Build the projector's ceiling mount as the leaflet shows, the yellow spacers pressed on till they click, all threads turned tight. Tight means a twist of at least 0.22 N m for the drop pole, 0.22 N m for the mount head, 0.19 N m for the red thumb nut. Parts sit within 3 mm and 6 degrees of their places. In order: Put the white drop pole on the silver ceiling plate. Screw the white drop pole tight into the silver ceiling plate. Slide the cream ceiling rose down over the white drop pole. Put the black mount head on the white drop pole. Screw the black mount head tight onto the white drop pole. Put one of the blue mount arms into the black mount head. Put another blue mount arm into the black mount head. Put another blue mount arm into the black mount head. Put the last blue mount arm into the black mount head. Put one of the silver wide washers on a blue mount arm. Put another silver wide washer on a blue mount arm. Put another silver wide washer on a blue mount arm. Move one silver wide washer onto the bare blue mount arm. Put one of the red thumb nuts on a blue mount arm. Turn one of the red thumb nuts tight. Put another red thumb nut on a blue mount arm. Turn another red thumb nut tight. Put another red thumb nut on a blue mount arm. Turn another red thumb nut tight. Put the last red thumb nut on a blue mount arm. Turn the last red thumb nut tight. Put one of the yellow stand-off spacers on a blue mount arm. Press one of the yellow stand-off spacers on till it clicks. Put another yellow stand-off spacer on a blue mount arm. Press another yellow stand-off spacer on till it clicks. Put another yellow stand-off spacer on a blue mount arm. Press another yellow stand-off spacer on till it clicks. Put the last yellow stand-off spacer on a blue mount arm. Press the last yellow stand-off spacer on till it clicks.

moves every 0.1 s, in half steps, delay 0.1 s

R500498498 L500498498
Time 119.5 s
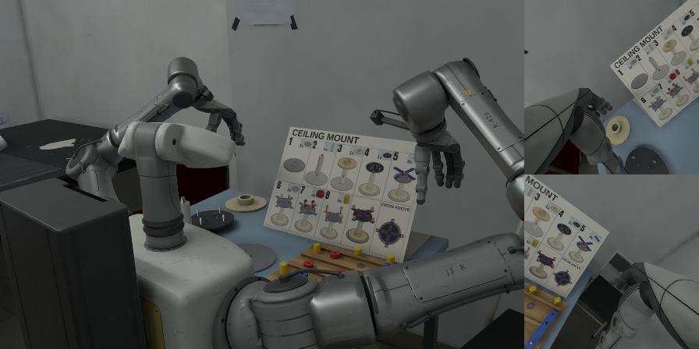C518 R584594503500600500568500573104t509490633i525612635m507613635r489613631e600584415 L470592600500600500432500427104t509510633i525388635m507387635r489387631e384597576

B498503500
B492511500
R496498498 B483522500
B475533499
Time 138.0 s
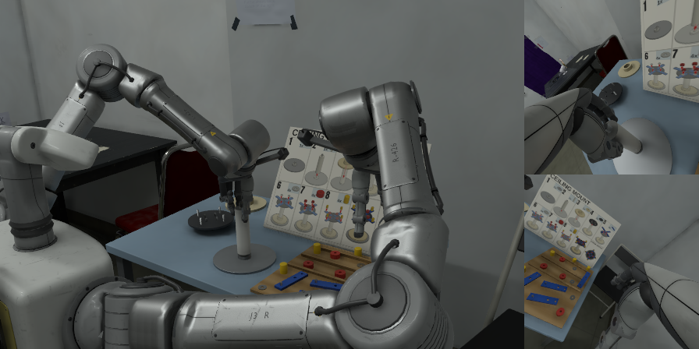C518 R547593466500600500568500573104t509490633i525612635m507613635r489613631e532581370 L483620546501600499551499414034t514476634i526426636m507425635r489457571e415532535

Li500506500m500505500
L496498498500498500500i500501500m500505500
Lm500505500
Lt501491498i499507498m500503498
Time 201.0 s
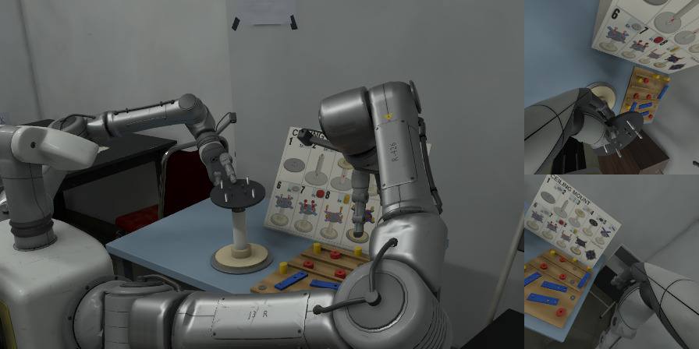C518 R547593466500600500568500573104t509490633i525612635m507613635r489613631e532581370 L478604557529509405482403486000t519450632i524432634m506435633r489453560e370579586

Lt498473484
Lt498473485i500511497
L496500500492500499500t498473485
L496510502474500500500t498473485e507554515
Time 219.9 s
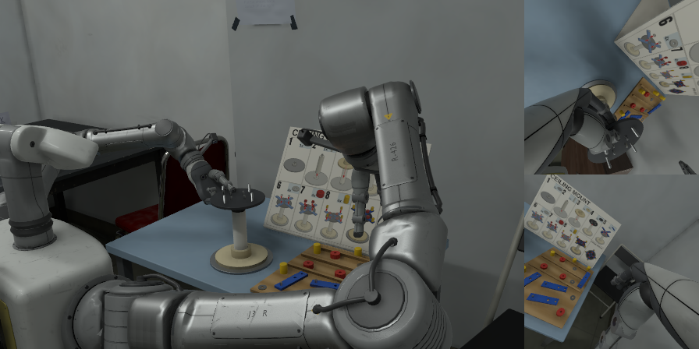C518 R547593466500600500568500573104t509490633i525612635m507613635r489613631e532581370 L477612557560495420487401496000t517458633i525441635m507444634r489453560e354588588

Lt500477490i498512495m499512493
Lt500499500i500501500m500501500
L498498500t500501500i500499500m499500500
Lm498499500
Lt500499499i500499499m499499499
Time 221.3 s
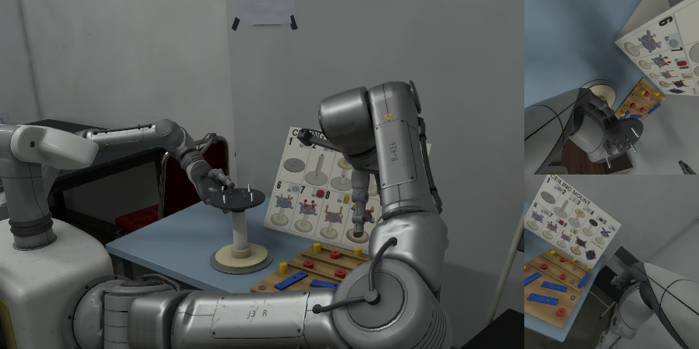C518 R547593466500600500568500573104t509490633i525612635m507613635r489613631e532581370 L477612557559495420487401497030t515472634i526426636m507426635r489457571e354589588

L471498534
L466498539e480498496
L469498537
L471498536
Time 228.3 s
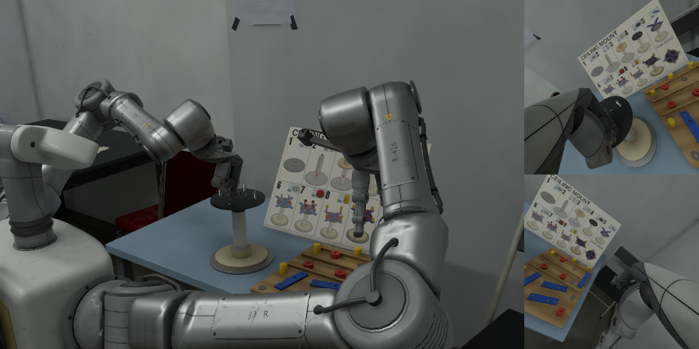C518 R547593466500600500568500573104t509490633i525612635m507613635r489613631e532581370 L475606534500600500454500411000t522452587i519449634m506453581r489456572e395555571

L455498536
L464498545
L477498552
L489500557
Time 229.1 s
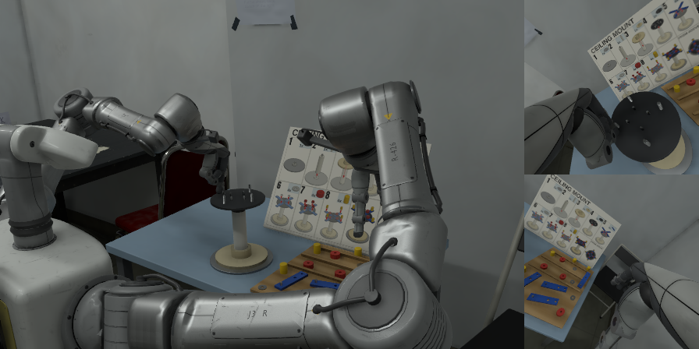C518 R547593466500600500568500573104t509490633i525612635m507613635r489613631e532581370 L470606553499600500454499411000t522452587i519450634m506453581r489456572e381560578

L546500528e533506495
L551500517
L552498503
L553498491i500498500
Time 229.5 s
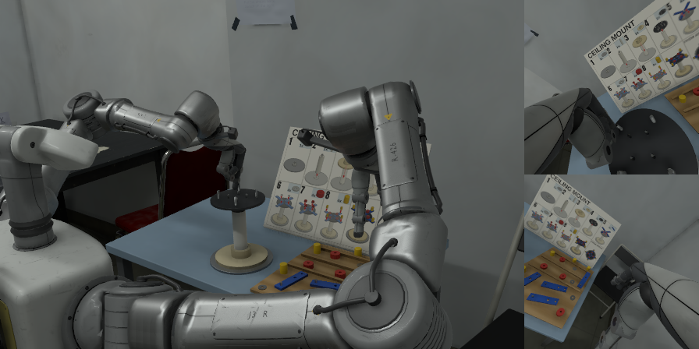C518 R547593466500600500568500573104t509490633i525612635m507613635r489613631e532581370 L480606558499600500454499411000t522452587i519449634m506453581r489456572e387562577

L550498478
L543498466i500498501
L532498455
L522500450i499496501
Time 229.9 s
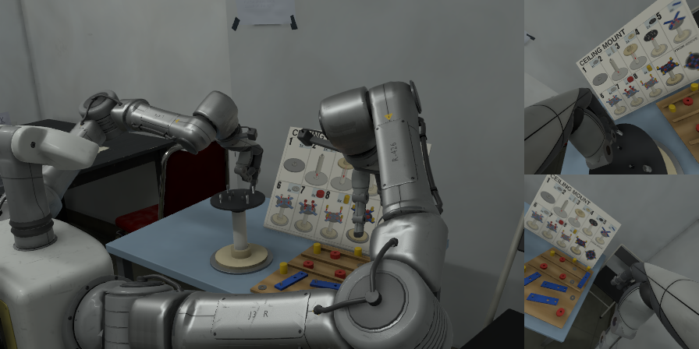C518 R547593466500600500568500573104t509490633i525612635m507613635r489613631e532581370 L490606553499600500454499411000t522452587i518446635m506453581r489456572e398562574

L509500445i500502499
L497498444i500503499
L485498444i500501499
L472498449
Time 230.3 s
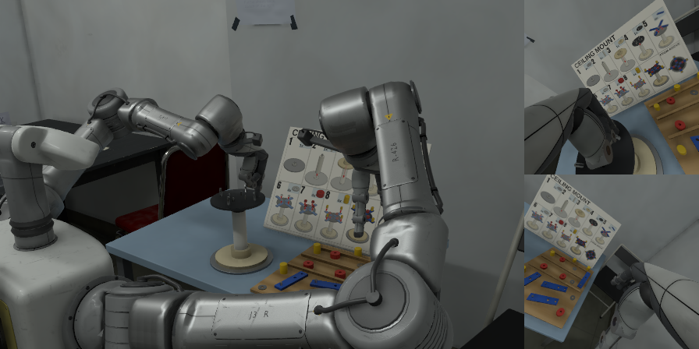C518 R547593466500600500568500573104t509490633i525612635m507613635r489613631e532581370 L492607542500600500454500411000t522452587i519449634m506453581r489456572e405560570

L460498456e495482492
L451498466
L446498479
L443498491e461478505
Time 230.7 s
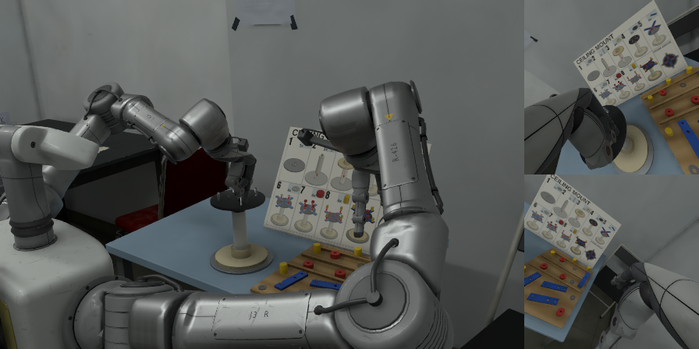C518 R547593466500600500568500573104t509490633i525612635m507613635r489613631e532581370 L483607533500600500453500411000t522453587i519450634m506453581r489456572e402556569

L441498505e448470501
L442498517e443480507
L447498529i499496501
L456500540
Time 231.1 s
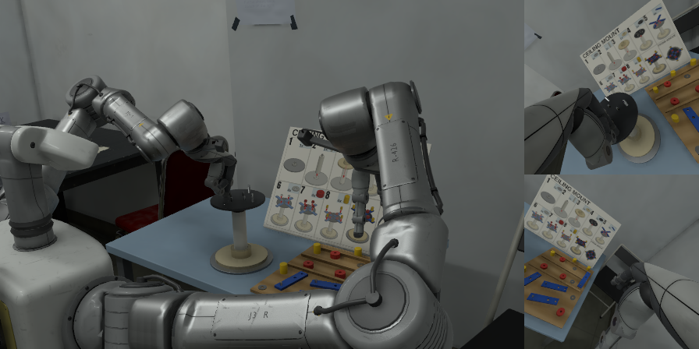C518 R547593466500600500568500573104t509490633i525612635m507613635r489613631e532581370 L473607535500600500453500411000t522453587i519451634m506453581r489456572e393552570

L470500550i499496501
L479500554
L493500556i499495501
L505498557
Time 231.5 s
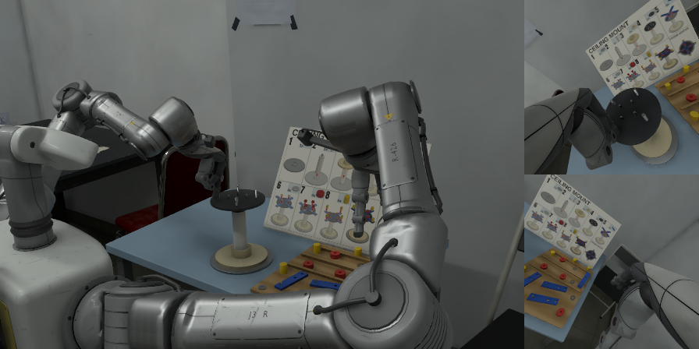C518 R547593466500600500568500573104t509490633i525612635m507613635r489613631e532581370 L467607545500600500453500411000t522453587i519451634m506453581r489456572e383555574

L520498552
L528500545i499494502
L535500533
L536498521i499494502
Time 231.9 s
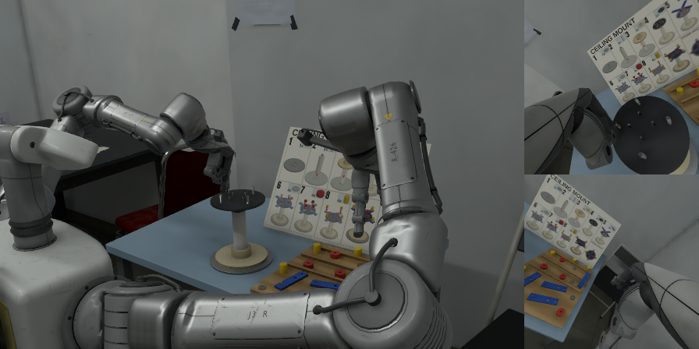C518 R547593466500600500568500573104t509490633i525612635m507613635r489613631e532581370 L472607556499600500454499411000t522453587i519448634m506453581r489456572e381559577

L529498509
L520498502
L510498499i500501500e510496495
hold
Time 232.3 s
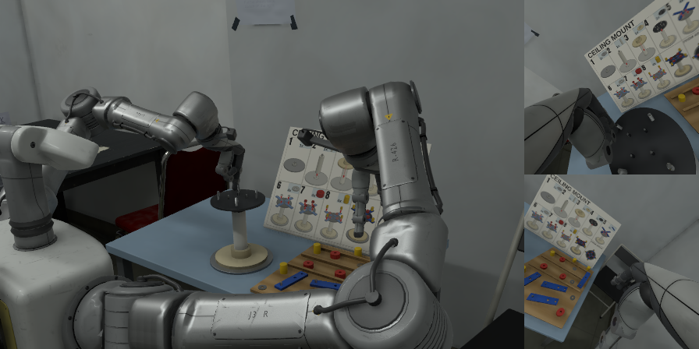C518 R547593466500600500568500573104t509490633i525612635m507613635r489613631e532581370 L478607558499600500454500411000t522452587i518444636m506453581r489456572e386560577

hold
hold
L504500500
L514500501
L526498498i500501500
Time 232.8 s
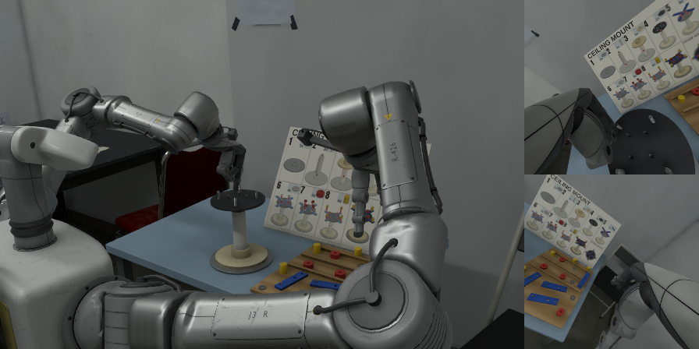C518 R547593466500600500568500573104t509490633i525612635m507613635r489613631e532581370 L479607558500600500454500411000t522452587i518445636m506453581r489456572e386559576

L535498495i500501500
L542498484i500503499
L542498474i500503499
L538498461i500503499
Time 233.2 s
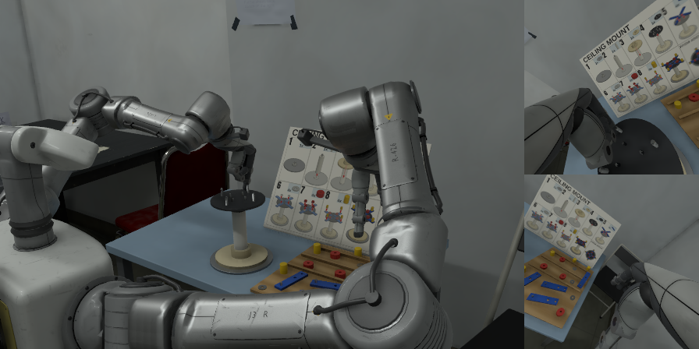C518 R547593466500600500568500573104t509490633i525612635m507613635r489613631e532581370 L487607556499600500454499411000t522452587i518447635m506453581r489456572e396559573

L528498452
L513498447
L501498444i500502499
L487500445
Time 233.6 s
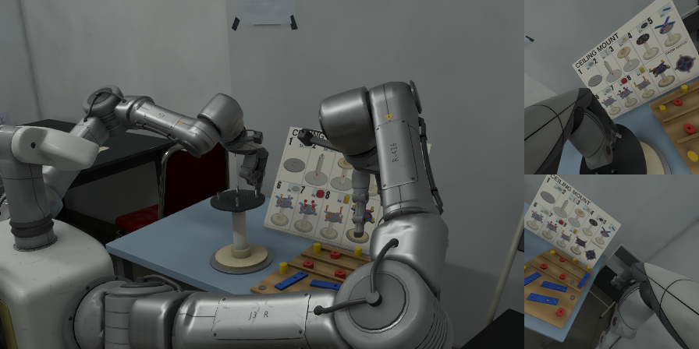C518 R547593466500600500568500573104t509490633i525612635m507613635r489613631e532581370 L493607547500600500454500411000t522452587i518448635m506453581r489456572e402558570

L476498448i500503499e507482487
L464498455i500501500
L453498462
L446500475i500503499
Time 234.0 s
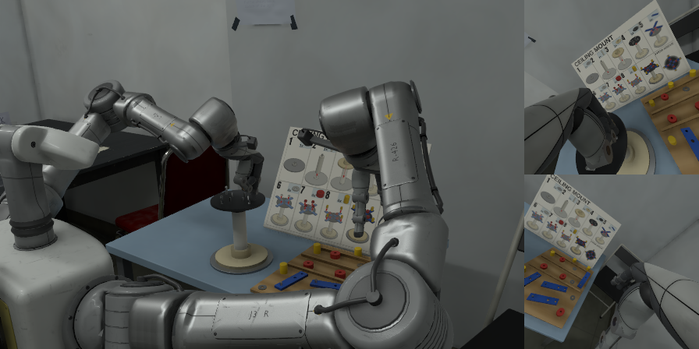C518 R547593466500600500568500573104t509490633i525612635m507613635r489613631e532581370 L489607536500600500453500411000t522452587i518448635m506453581r489456572e404555567

L443498487
L442498501i500502499
L443498513i500501500
L448498526i500499500
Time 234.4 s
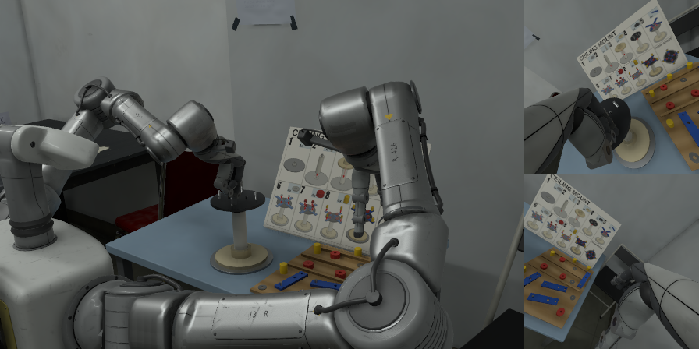C518 R547593466500600500568500573104t509490633i525612635m507613635r489613631e532581370 L478607533500600500453500411000t522452587i519450634m506453581r489456572e397553569

L453498536
L464500547
L475500554i499497501
L489500555
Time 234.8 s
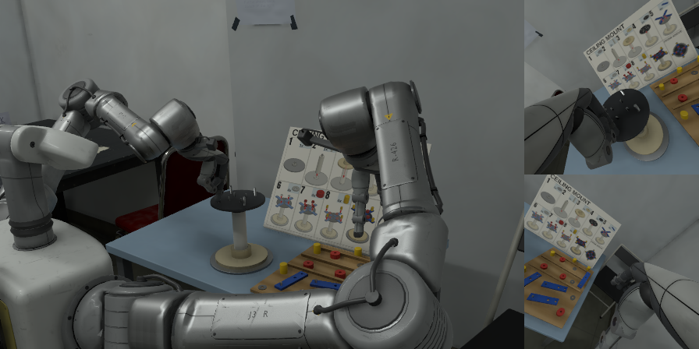C518 R547593466500600500568500573104t509490633i525612635m507613635r489613631e532581370 L469607540500600500453500411000t522452587i519451633m506453581r489456572e386555574

L501500556i499496501
L515500554
L526498550i499495501e503512506
L537500539i499495502
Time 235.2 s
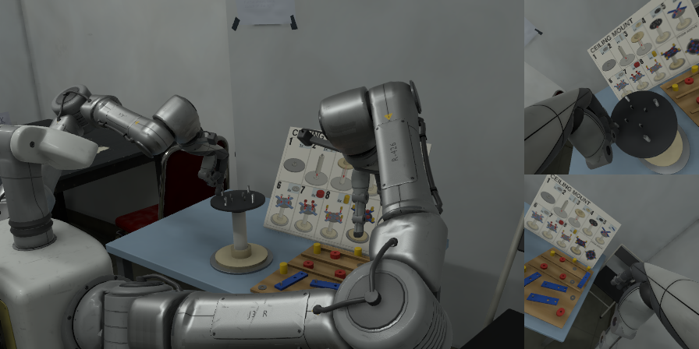C518 R547593466500600500568500573104t509490633i525612635m507613635r489613631e532581370 L469607552500600500453499411000t522452587i519449634m506453581r489456572e381559577

L546498530i500502500
L553498517i501506498
L554498505i501506498
L553500487i500502499
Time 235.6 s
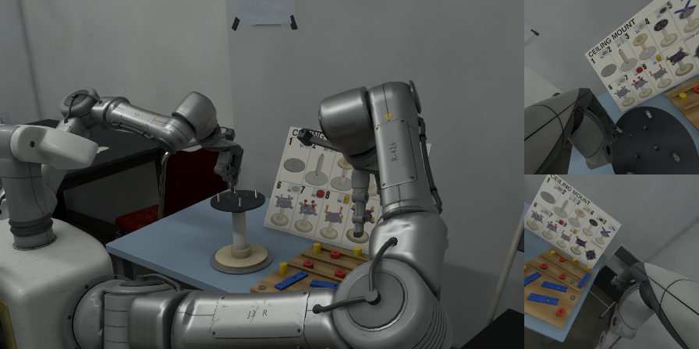C518 R547593466500600500568500573104t509490633i525612635m507613635r489613631e532581370 L478607559499600499454499411000t522452587i518448635m506453581r489456572e386561577

L550498476
L541498465
L534498457
L522498450e540490475
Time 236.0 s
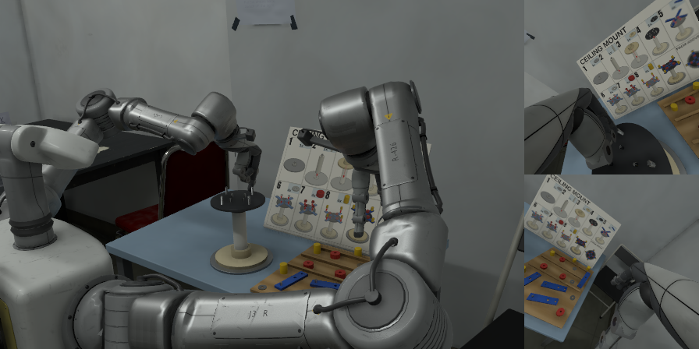C518 R547593466500600500568500573104t509490633i525612635m507613635r489613631e532581370 L489607554499600500454499411000t522452587i519449634m506453581r489456572e397561574

L511498445i500502499
L497498444
L485498442i501503499
L470500449i501504499
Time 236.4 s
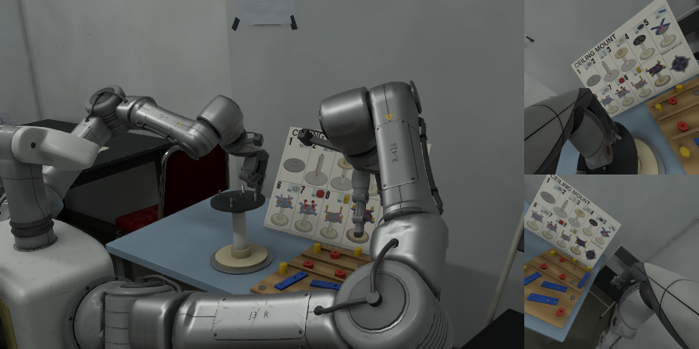C518 R547593466500600500568500573104t509490633i525612635m507613635r489613631e532581370 L492607543500600500454500411000t522452587i519449634m506453581r489456572e404558569

L460500456i501505498
L453498468i501507497
L446498477i501507497
L440498493i501505498
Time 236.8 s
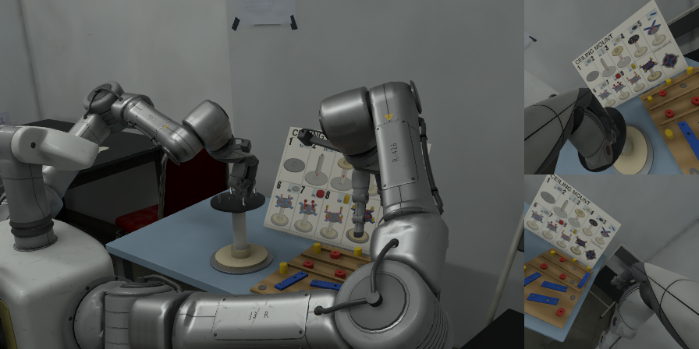C518 R547593466500600500568500573104t509490633i525612635m507613635r489613631e532581370 L484607534500600500453500411000t522452587i520456631m506453581r489456572e401555568

L441498505i499496502
L444498517i498492504
L449500528i499492503e448500520
L458500540i499496502
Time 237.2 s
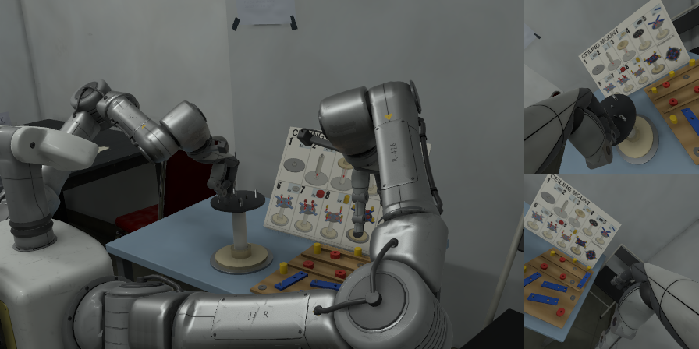C518 R547593466500600500568500573104t509490633i525612635m507613635r489613631e532581370 L474607535500600500453500411000t522452587i519453633m506453581r489456572e394555571

L468498547i500498501
L479498554i499498501
L491498557i500499500
L505500557i499498501
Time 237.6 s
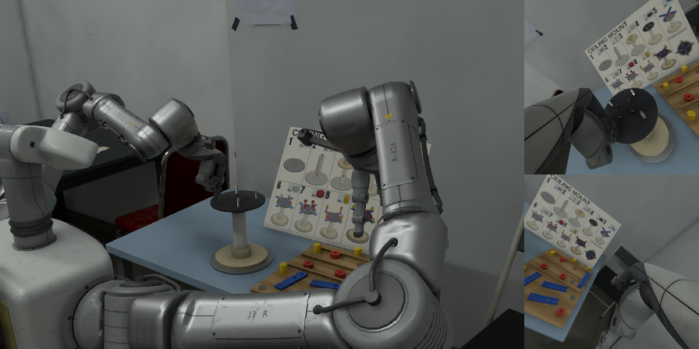C518 R547593466500600500568500573104t509490633i525612635m507613635r489613631e532581370 L468607544500600500453500412000t522452587i519450634m506453581r489456572e383557575

L518500552i499498501
L527500540
L530498529i499497501
L525498516i499497501
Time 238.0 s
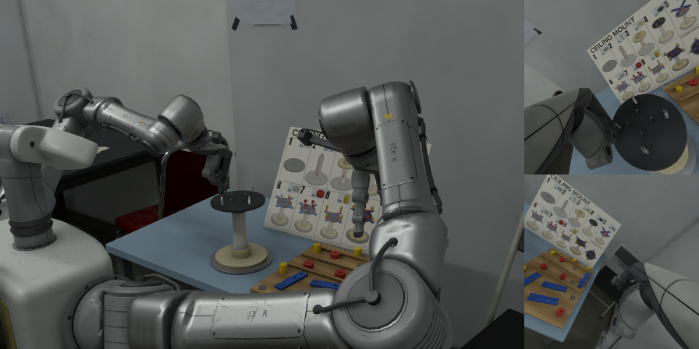C518 R547593466500600500568500573104t509490633i525612635m507613635r489613631e532581370 L471607554499600500453499411000t522453587i519450634m506453581r489456572e382560578

L517498508i499497501
L504494500
L494488495
L490480495
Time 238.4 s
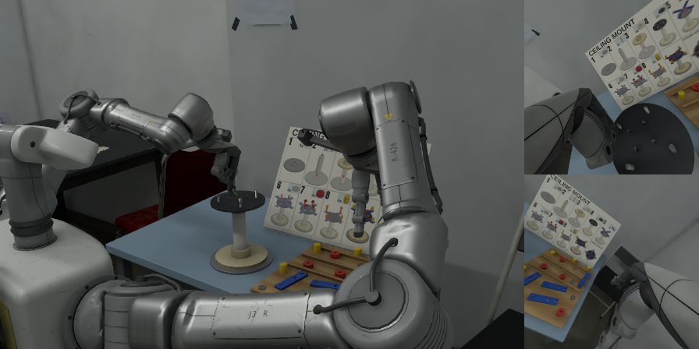C518 R547593466500600500568500573104t509490633i525612635m507613635r489613631e532581370 L475607557499600500454500411000t522452587i518447635m506453581r489456572e384561578

L494472497i500501500
L496468500
L498468500
L496474500
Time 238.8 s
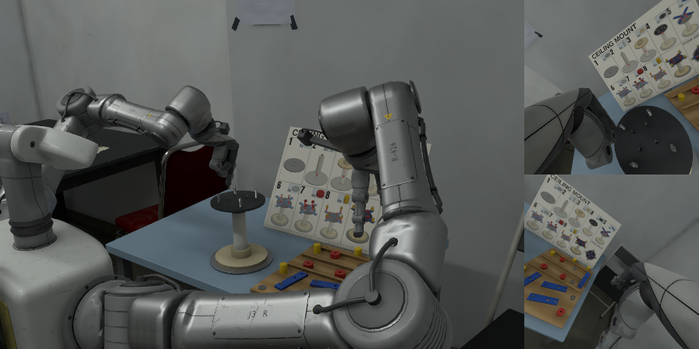C518 R547593466500600500568500573104t509490633i525612635m507613635r489613631e532581370 L474602556500600500454500411000t522452587i518448635m506453581r489456572e383559577

L496482500
hold
L498496500
hold
